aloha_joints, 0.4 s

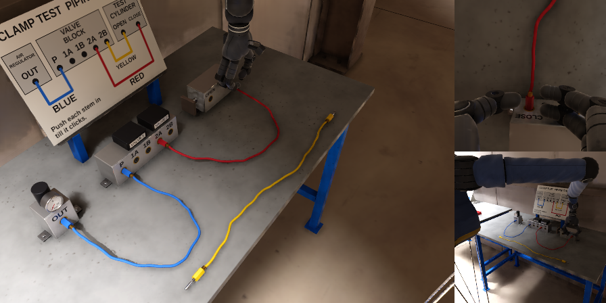R joints 92 45 -121 80 -60 5 38, 841 -453 67, 1 -1 -100, 4 100 0, 27, tips 0 -25 158, 15 23 160, -15 26 160. Torso joints 884. Base. Camera 311 398 807, 38 -57 -73, -83 -55 -1
[1.598, 0.790, -2.105, 1.397, -1.055, 0.084, 0.671, 0.18, 0.000, -0.025, 0.158, 0.015, 0.023, 0.160, -0.015, 0.026, 0.160, 0.884, 0.000, 0.000, 0.000]

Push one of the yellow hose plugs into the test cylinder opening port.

[1.641, 0.920, -2.081, 1.621, -1.116, 0.002, 1.017, 0.16, 0.000, -0.025, 0.158, 0.015, 0.023, 0.160, -0.015, 0.023, 0.160, 0.884, 0.000, 0.000, 0.000]
